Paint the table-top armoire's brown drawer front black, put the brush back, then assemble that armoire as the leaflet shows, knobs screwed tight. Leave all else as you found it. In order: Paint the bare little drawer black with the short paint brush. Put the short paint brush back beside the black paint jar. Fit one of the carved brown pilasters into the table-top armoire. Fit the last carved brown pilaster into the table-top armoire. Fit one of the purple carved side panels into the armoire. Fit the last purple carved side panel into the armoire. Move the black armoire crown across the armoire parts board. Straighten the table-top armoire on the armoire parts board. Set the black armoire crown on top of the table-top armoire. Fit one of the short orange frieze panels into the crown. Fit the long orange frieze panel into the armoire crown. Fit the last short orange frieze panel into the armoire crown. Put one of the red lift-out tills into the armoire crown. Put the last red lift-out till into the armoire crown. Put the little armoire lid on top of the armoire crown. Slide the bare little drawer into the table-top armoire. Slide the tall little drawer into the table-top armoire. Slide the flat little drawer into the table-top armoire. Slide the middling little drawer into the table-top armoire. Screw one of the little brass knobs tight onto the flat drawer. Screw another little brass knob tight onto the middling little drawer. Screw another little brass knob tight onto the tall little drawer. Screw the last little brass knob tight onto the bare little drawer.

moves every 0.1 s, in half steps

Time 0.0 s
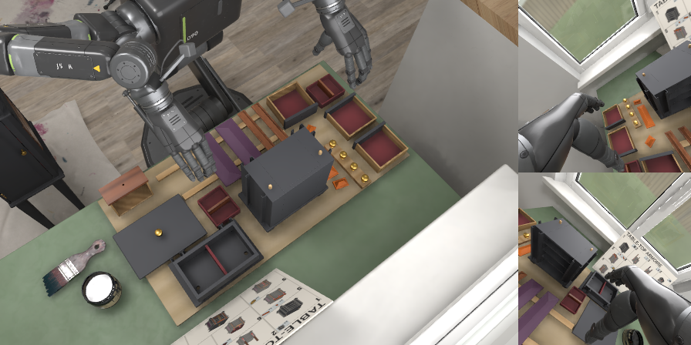C565 R467714363500600500568500427096t515488623i521606624m504606625r487607622l472604602e371667389 L544709413500600500432500573096t515512623i521394624m504394625r487393622l472396602e572682494

R499498504 L499498504
R499490504 L499490504e500504494
R498474506498500499500e498474510 L498474506498500499500e501508487
R498456506e498452516 L498456506e498502484
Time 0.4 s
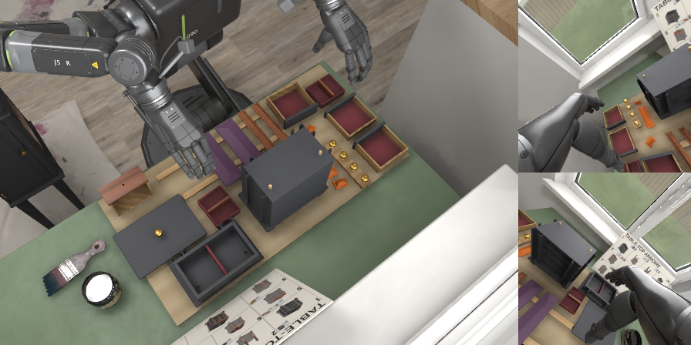C565 R467710363500600500568500427096t515488623i521606624m504606625r487607622l472604602e371665390 L544705414500600500432500573096t515512623i521394624m504394625r487393622l472396602e572683492

R498444506e498440516 L497446507e494494483
R499446504e501440513 L498446506e491488484
R501454503e503444510 L501454503e492484488
R502460501e502448507 L503462499e490482492
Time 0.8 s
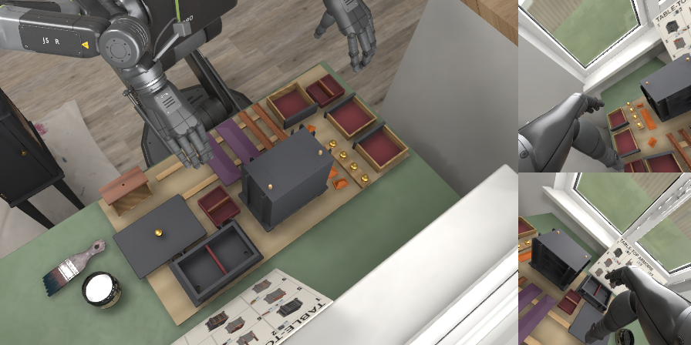C565 R467700363500600500568500427096t515488623i521606624m504606625r487607622l472604602e371653393 L543695414500600500432500573096t515512623i521394624m504394625r487393622l472396602e571681489

R502460501e502450507 L502464501e492482493
R502462501e502452507 L502464501e491486490
R502466501e503454503 L502466501e492492488
R502476501e504454501 L502476501e492500488
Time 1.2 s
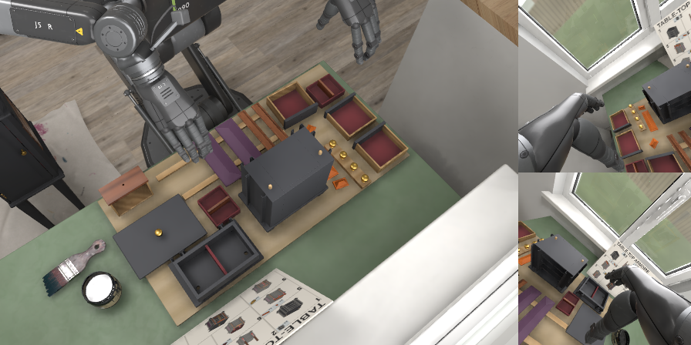C565 R467693363500600500568500427096t515488623i521606624m504606625r487607622l472604602e372642394 L544688414500600500432500573096t515512623i521394624m504394625r487393622l472396602e569678488

R502490501502500501500 L502492501502500501500e494510487
Le497512490
R501500503500500500500 L502502501
hold
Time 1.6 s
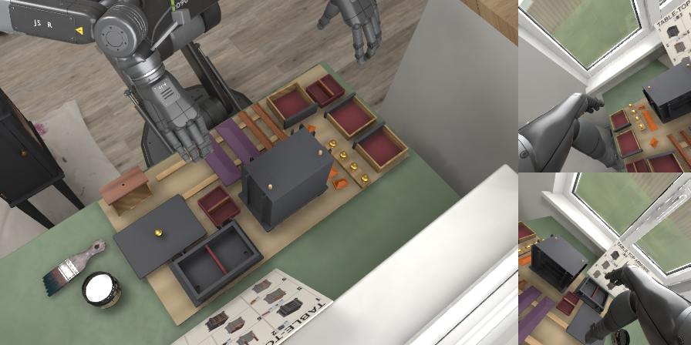C565 R467693363500600500568500427096t515488623i521606624m504606625r487607622l472604602e372639394 L544688413500600501432499573096t515512623i521394624m504394625r487393622l472396602e568680486

R499496504
hold
E512508
E537525
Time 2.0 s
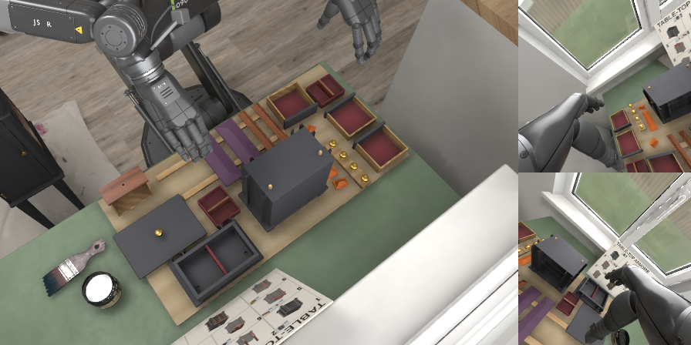C565 R467693363500600500568500427096t515488623i521606624m504606625r487607622l472604602e372639394 L544688413500600501432500574096t515512623i521394624m504394625r487393622l472396602e568679486

E564544
E579554
E573550
E548532
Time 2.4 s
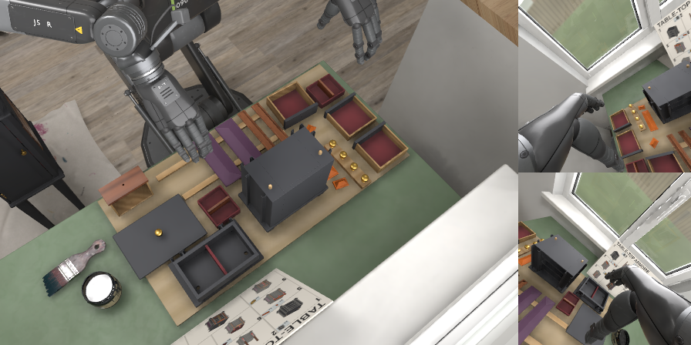C565 R467693363500600500568500427096t515488623i521606624m504606625r487607622l472604602e372639394 L544688413500600501432500574096t515512623i521394624m504394625r487393622l472396602e568679486

hold
hold
hold
hold
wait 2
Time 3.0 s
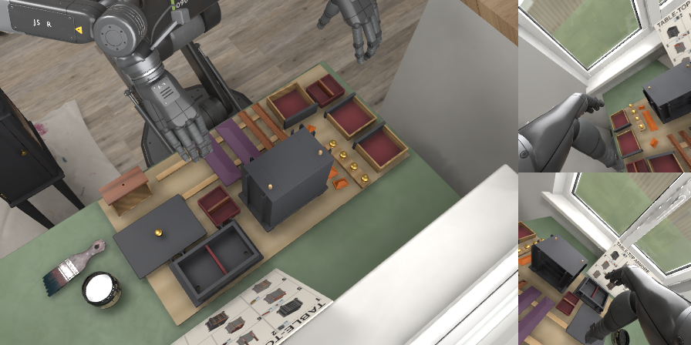C565 R467693363500600500568500427096t515488623i521606624m504606625r487607622l472604602e372639394 L544688413500600501432500573096t515512623i521394624m504394625r487393622l472396602e568679486

B499499499
B491494494
B479485485
L489494506499500499500 B467476476
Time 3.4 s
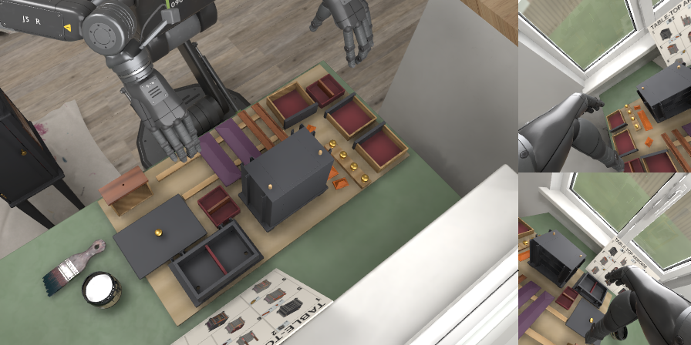C565 R458693364499600500566501425096t515488623i521606624m504606625r487607622l472604602e365639396 L537689412499600500434499575096t515512623i521394624m504394625r487393622l472396602e563679485

B461471472
B461472472
B469478478
B481486486
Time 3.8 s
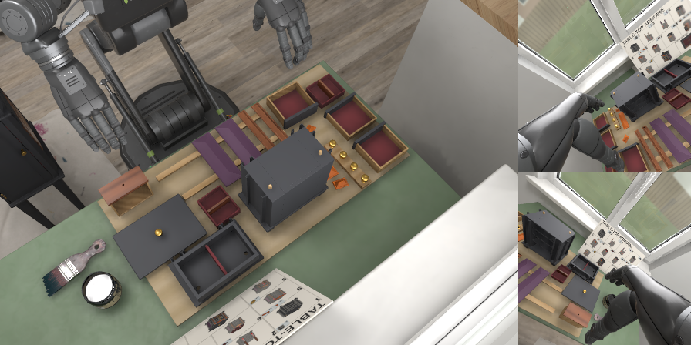C565 R426692368501600500560499420096t515488623i521606624m504606625r487607622l472604602e339639407 L507687410501600500440501580096t515512623i521394624m504394625r487393622l472396602e543679479

hold
hold
hold
hold
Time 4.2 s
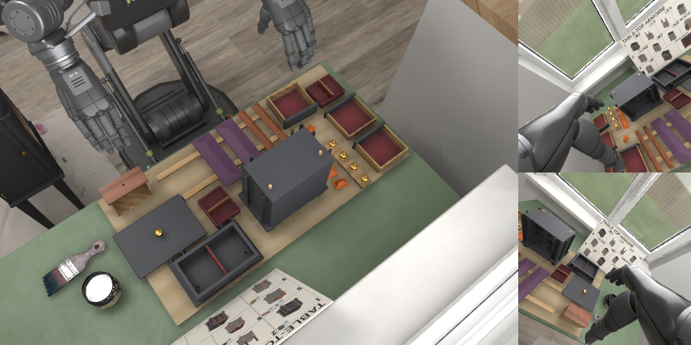C565 R429693367499600500559501420096t515488623i521606624m504606625r487607622l472604602e337639409 L511689409499600500440499580096t515512623i521394624m504394625r487393622l472396602e542680480

hold
hold
hold
hold
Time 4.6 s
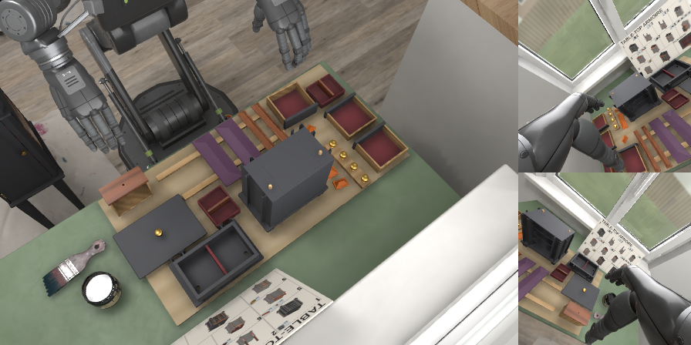C565 R427693368500600500559500420096t515488623i521606624m504606625r487607622l472604602e336639409 L509688410500600500441500581096t515512623i521394624m504394625r487393622l472396602e541679479

hold
hold
Ri501500500m501500500r500484501l500495502
Ri502500500r500456492l502471507 L498496503
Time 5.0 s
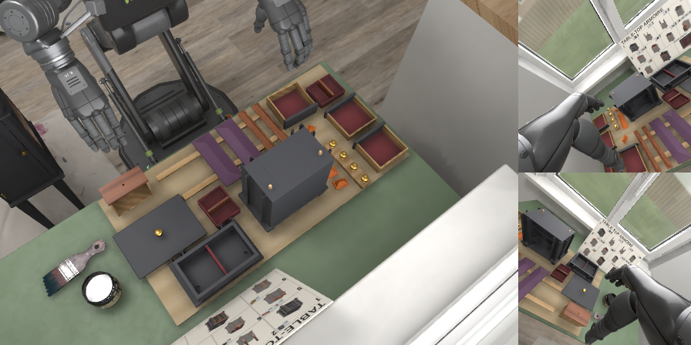C565 R427693367500600500559500420096t515488623i522606624m504606625r487598623l472601604e336639409 L509688409500600500441500580096t515512623i521394624m504394625r487393622l472396602e541680479

Rm502500500r502437465l506442492
Ri502500500r503451448l507441464
Rr502477456l505465455
Rl501491468
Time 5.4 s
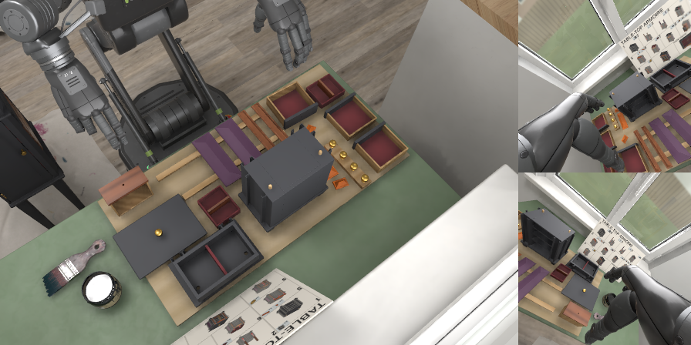C565 R427693367500600500559500420096t515488623i524605624m506606625r490540572l479538569e336639409 L509688409500600500441500580096t515512623i521394624m504394625r487393622l472396602e541679479

Rr500500495l500500488
R499500502t500501500i500496501m500498500r500500496l501500494
R490516487t500507501i500490501m500493500
R476538469498500499500t500511501i500486501m500488500
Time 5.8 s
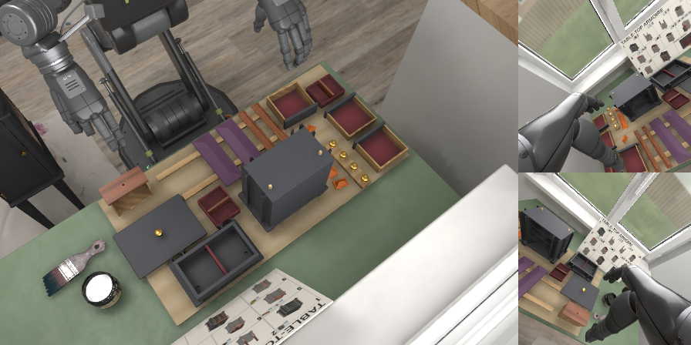C565 R426695365500600500559500420093t515492624i524598626m506602625r490540567l479539560e336640408 L509688410500600500441500580096t515512623i521394624m504394625r487393622l472396602e541679479

R461560453497498498500t500515501i500488500m500488500
R451574445495498496500t500513500i500490500m500488500
R442582444494498498500t500505500i500496500m500490500
R441582445496498499500t500505500i500496500m500495500
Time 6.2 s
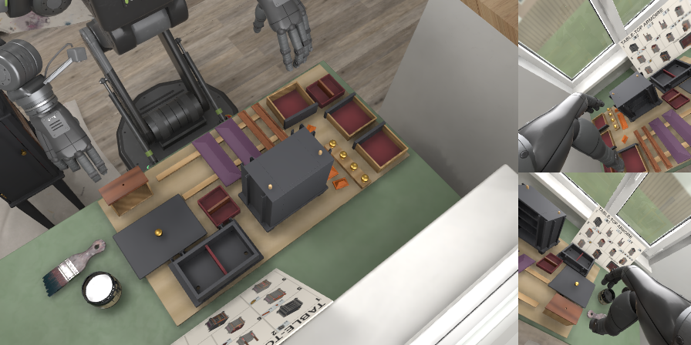C565 R415711354502600497561497421067t515505624i524587626m506587625r490540566l479539560e327654404 L509688409500600500441500580096t515512623i521394624m504394625r487393622l472396602e541679479

R443580447497496500500t500504500i500499500m501500500
R444580445497496500500t500509500i500498500m500499500r500501499l500501498
R445582443499496502500t500501500i500501500m500499500r500501500l500500499
R447582440502496501500t500499500i500499500m500498500
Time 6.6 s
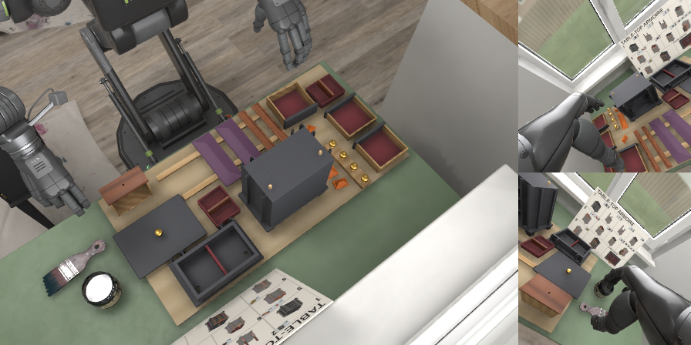C565 R403729342502600497563496423061t515510624i524586626m506587625r490540566l479539559e320673402 L509688409500600500441500580096t515512623i521394624m504394625r487393622l472396602e541679479

R451582435l500500501
R455580433500498503500i500499500m500499500e504544485
R461574438502498504500e518498479
R471564443e539456469
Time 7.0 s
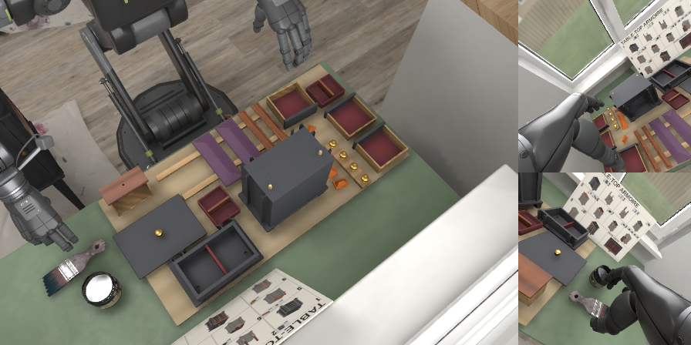C565 R394745328501600500565499424062t515508624i524585626m506586625r490541566l478539560e321681399 L509688409500600500441500580096t515512623i521394624m504394625r487393622l472396602e541679479

R481558446502498501500e548454463
R485562446e547480461
R489562454
R493552470
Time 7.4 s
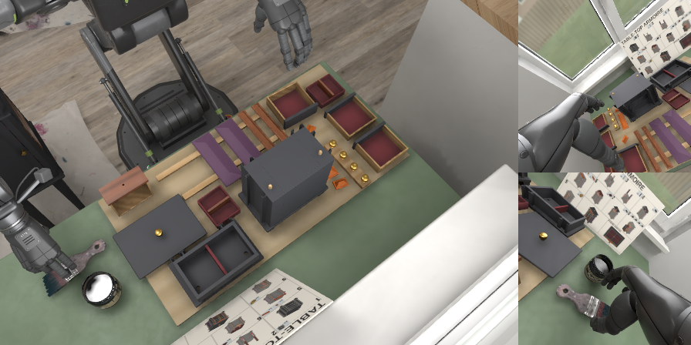C565 R390759318500600501565501424062t515508624i524585626m506586625r490541566l478539560e330676391 L509688409500600500441500580096t515512623i521394624m504394625r487393622l472396602e541679479

R498534486
R502514497
hold
hold
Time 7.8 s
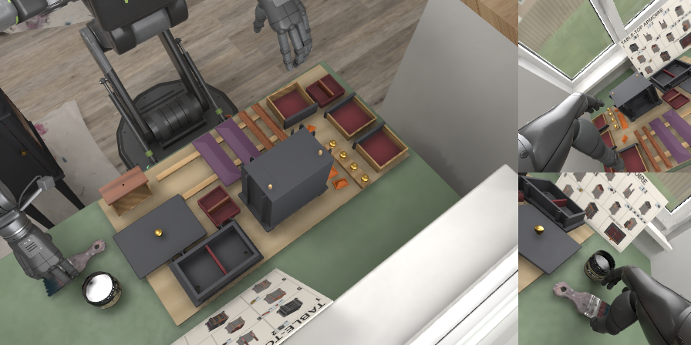C565 R390763316500600500565500424062t515508624i524585626m506586625r490541566l478539560e333677389 L509688409500600500441500580096t515512623i521394624m504394625r487393622l472396602e541679479

R500496503
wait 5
R501494506
R501492506
hold
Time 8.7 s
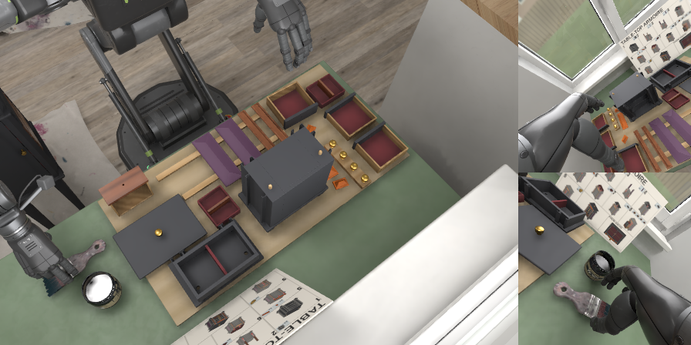C565 R390762317500600500565500424062t515508624i524585626m506586625r490541566l478539560e332677389 L509688409500600500441500580096t515512623i521394624m504394625r487393622l472396602e541679479

hold
hold
R501520506500496500500
R501540508499492502500
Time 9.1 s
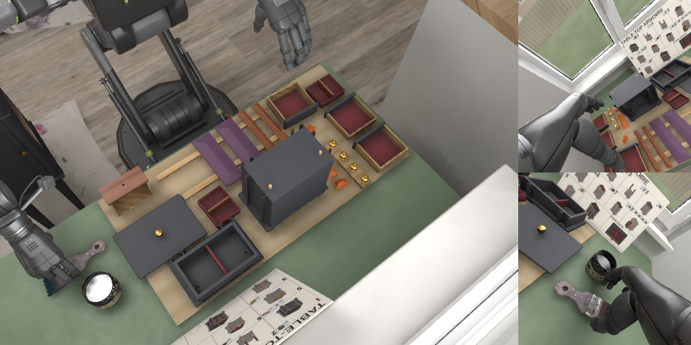C565 R390765317500600500567500425062t515508624i524585626m506586625r490541566l478539560e333677389 L509688409500600500441500580096t515512623i521394624m504394625r487393622l472396602e541679479

R500548507
R500542503500496500500
R500536503
R500530503
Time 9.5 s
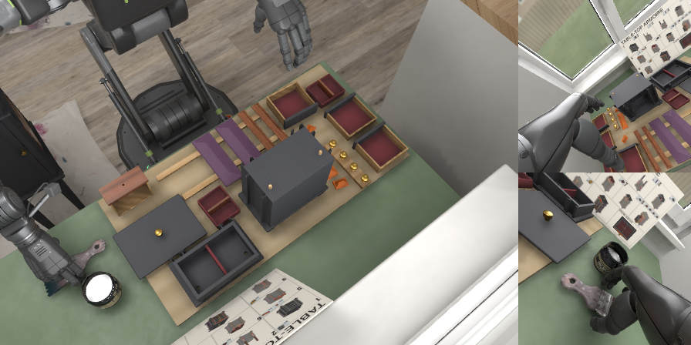C565 R390774317500600501569501427062t515508624i524585626m506586625r490541566l478539560e335681386 L509688409500600500441500580096t515512623i521394624m504394625r487393622l472396602e541679479

R500514503
hold
hold
Rt500503500i500498500m500497500
Rt500505500i500495500m500495500
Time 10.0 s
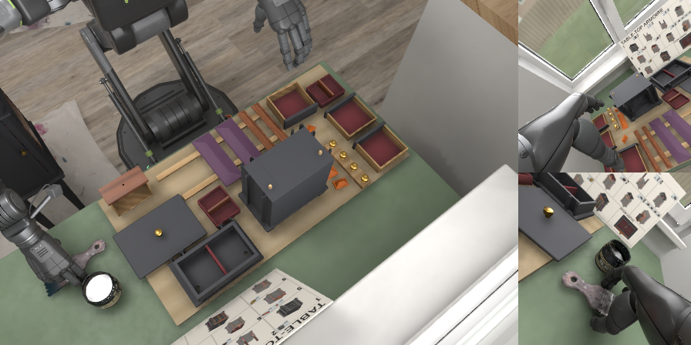C565 R390776317500600500568500427060t515509624i524584626m506584625r490541566l478539560e336682386 L509688409500600500441500580096t515512623i521394624m504394625r487393622l472396602e541679479

Rt500505500m500495500
Rt500505500i500495500m500495500
Rt500504500i500495500m500495500
Rt500504500i500495500m500495500
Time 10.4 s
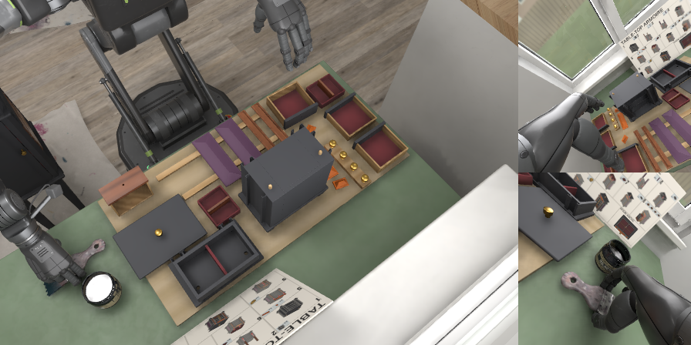C565 R390776317500600500568500427048t515515624i524578626m506578625r490541566l478539560e336682386 L509688409500600500441500580096t515512623i521394624m504394625r487393622l472396602e541679479

Rt500504500i500495500m500495500
Rt500499500i500499500m500499500
Rt500505499i500498499m500498499r500500499l500500499
Rt501512498i499495499m500496498r500500497l501500497
Rt501516498i499493499m500494498
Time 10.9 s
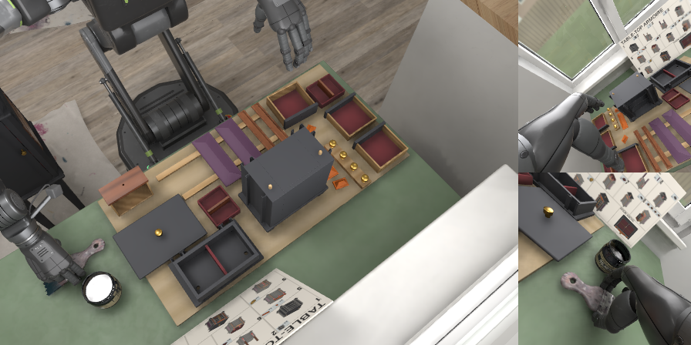C565 R390776317500600500568501427045t515516624i524576625m506576625r490541565l479539558e336682386 L509688409500600500441500580096t515512623i521394624m504394625r487393622l472396602e541679479

Rt501514498r500500497
Rt501514498i500492499m500492499r500500497l501500497
hold
Rr500500497
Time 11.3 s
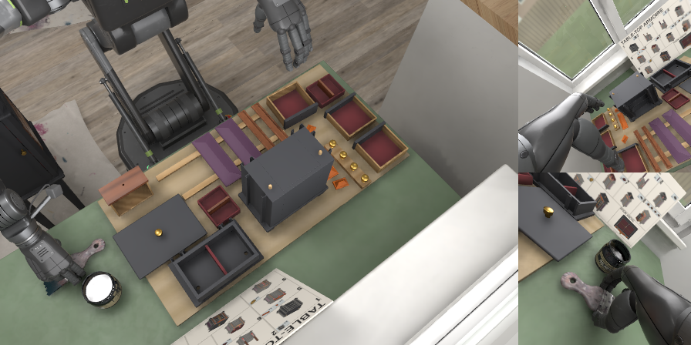C565 R390776317500600500568500427044t515516624i524576625m506576625r490540561l479539555e336682386 L509688409500600500441500580096t515512623i521394624m504394625r487393622l472396602e541679479

Ri499492499r500500497l500500498
hold
Rr500501497l500500498
hold
Re507492498
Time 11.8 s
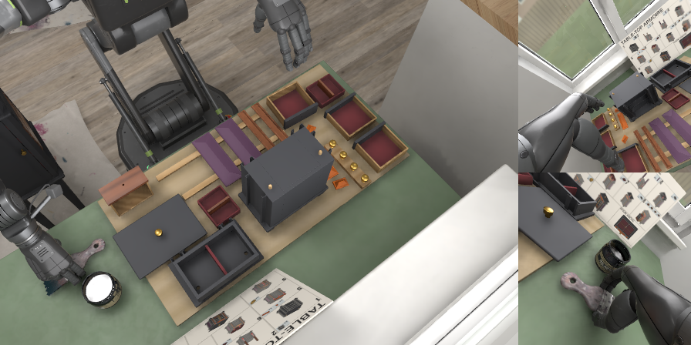C565 R390776317500600500568500427044t515516624i524576625m507576625r490541558l479539553e336682386 L509688409500600500441500580096t515512623i521394624m504394625r487393622l472396602e541679479

Rt501515498r500501498l500501499e514484495
R499488504
R494470505
R488448506r499501499l500501499
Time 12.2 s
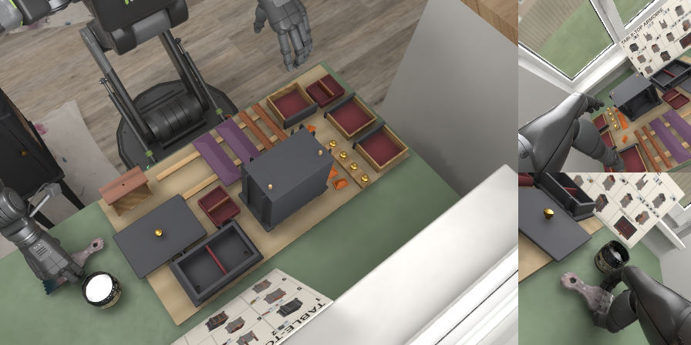C565 R390773318500600500568500427044t515516624i524576625m506576625r490542556l478540552e336679386 L509688409500600500441500580096t515512623i521394624m504394625r487393622l472396602e541680479

R481438508501502498500
R479430512504504491500e452498537
R474418511508510479500
R476418512513514470500
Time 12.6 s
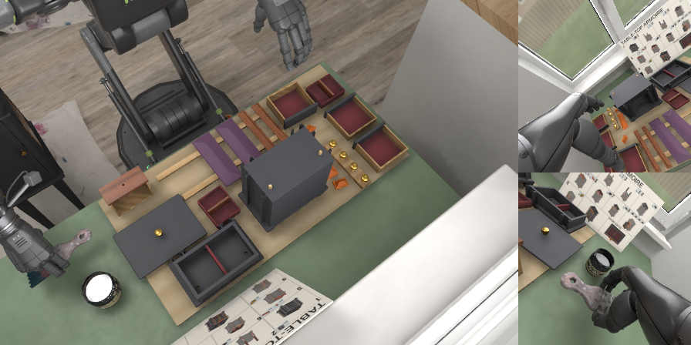C565 R386759319507600503566497425044t515516624i524576625m506576625r490542556l478541551e326679394 L509688409500600500441500580096t515512623i521394624m504394625r487393622l472396602e541679479

R481428508516516462500
R488440503519516459500
R494450501521518456500
R500458497521518456500
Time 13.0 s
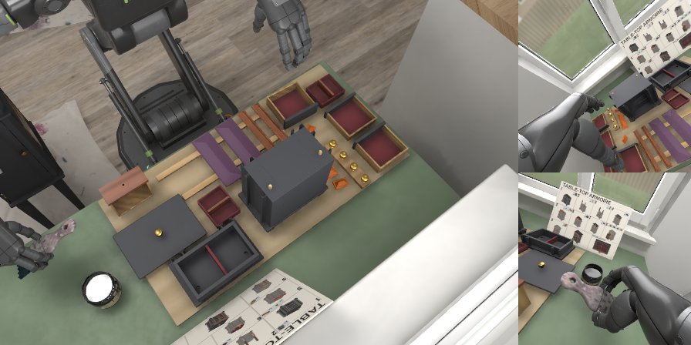C565 R384746320537592512554489416044t515516624i524576625m506576625r490542556l478541551e317700403 L509688409500600500441500580096t515512623i521394624m504394625r487393622l472396602e541679479

R504466491520516457500
R511470486518516456500
R518476483519516454500
R522482481519516454500e516544495
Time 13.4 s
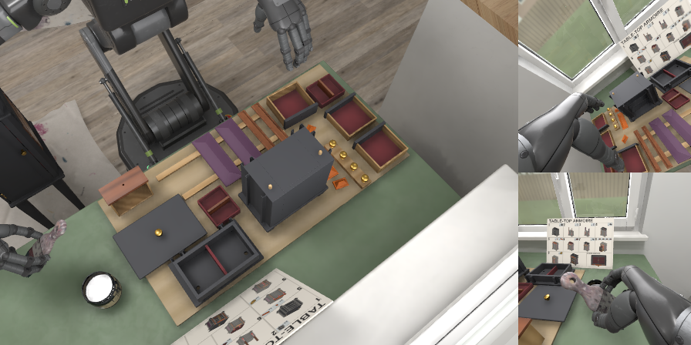C565 R387739317566573518539487409044t515516624i524576625m506576625r490542556l478541551e319708403 L509688410500600500441500580096t515512623i521394624m504394625r487393622l472396602e542679479

R527486478520514457500
R532490477520514457500
R539492475519514454500
R545498471519514454500
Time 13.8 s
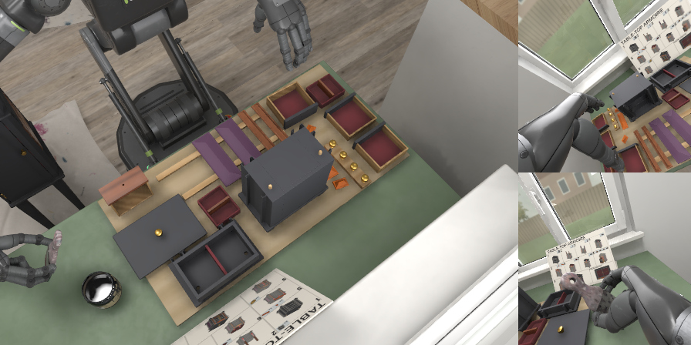C565 R394737312587545518526489404044t515516624i524576625m506575625r490542556l478541551e325720401 L509688409500600500441500580096t515512623i521394624m504394625r487393622l472396602e541680479

R550500470519512454500
R553504473518510456500
R553508473517510460500
R547510478515508466500
